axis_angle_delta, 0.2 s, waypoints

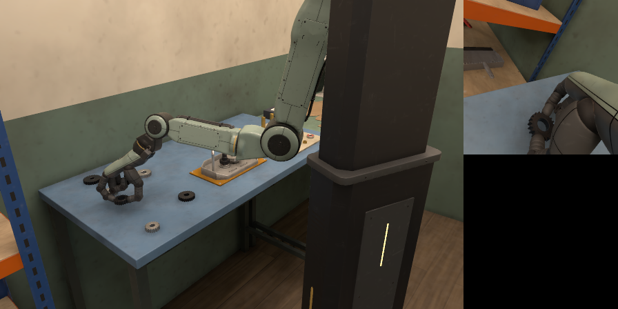R 376 454 19, -12 8 -99, 53 85 0, 20, tips 23 29 129, 23 83 130, 8 53 77, -13 50 69. Base. Camera -642 552 593, 83 -37 -40, -42 -91 -2

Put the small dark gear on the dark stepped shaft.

position: 1.0 -3.0 3.1; rotation: 0.00 0.01 1.00 1.0; gripper: 0.5; thumb: 0.1 0.6 -0.2; index: 0.1 -0.6 -0.2; middle: 0.0 0.0 -0.1; ring: 0.0 0.0 -0.1
base: 0.0 0.0 0.0
